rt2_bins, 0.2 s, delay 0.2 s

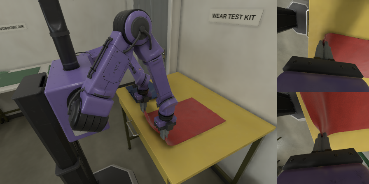R 370 -208 921, -5 0 -100, 100 0 -5, 5. L 372 36 920, -4 0 -100, 100 0 -4, 6. Base. Camera 93 -627 1502, 30 79 -53, 91 -40 -8

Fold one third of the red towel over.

0 128 128 128 128 129 128 249 128 128 128 128 128 128 235 128 128 128
